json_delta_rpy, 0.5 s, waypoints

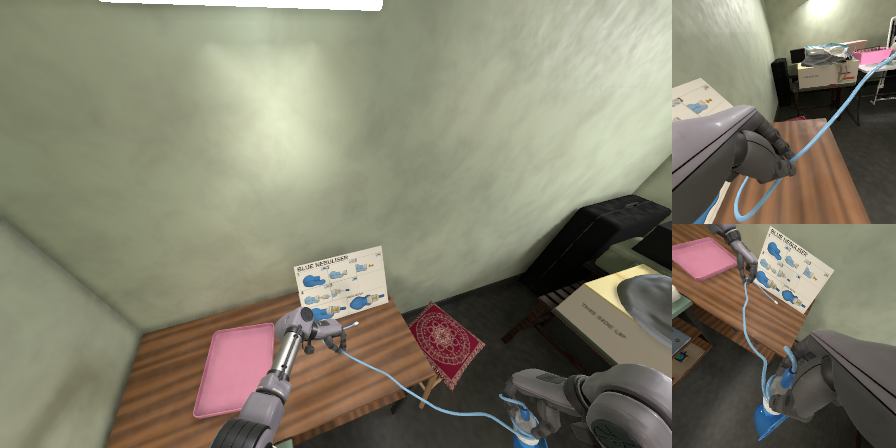R 383 -373 415, -38 -5 -92, 85 39 -37, 26, tips 14 25 125, 22 65 125, 5 68 126, -12 43 56, -28 40 51. L 572 25 185, -25 -40 -88, -69 71 -13, 0, tips 15 -37 126, 21 -53 126, 5 -50 126, -12 -43 56, -28 -40 51. Base. Head 6 40. Camera 244 9 1028, 76 8 -64, 10 -99 0

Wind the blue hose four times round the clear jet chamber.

{"right": {"position": {"x": 113.5, "y": -28.4, "z": 100.0}, "rotation": {"roll": -18.3, "pitch": -29.6, "yaw": 11.7}, "grip": 0.13, "thumb": {"thumb_x": 4.6, "thumb_y": 36.5, "thumb_z": -14.0}, "index": {"index_x": -0.9, "index_y": -17.1, "index_z": -6.0}, "middle": {"middle_x": 0.0, "middle_y": -19.1, "middle_z": -8.2}, "ring": {"ring_x": 0.2, "ring_y": 0.1, "ring_z": 0.0}, "little": {"little_x": 0.3, "little_y": -0.3, "little_z": 0.6}}, "left": {"position": {"x": 17.5, "y": -23.3, "z": 35.0}, "rotation": {"roll": -0.1, "pitch": 0.2, "yaw": -0.1}, "thumb": {"thumb_x": 1.8, "thumb_y": -18.3, "thumb_z": -5.8}, "index": {"index_x": -1.0, "index_y": 8.3, "index_z": -3.0}, "middle": {"middle_x": 0.0, "middle_y": 7.5, "middle_z": -3.8}, "ring": {"ring_x": 0.2, "ring_y": 0.6, "ring_z": 0.1}, "little": {"little_x": 0.4, "little_y": 0.7, "little_z": 0.5}}, "base": {"forward": 0.1, "left": 0.1, "turn_left": 0.0}, "head": {"pan": -0.1, "tilt": 0.0}}
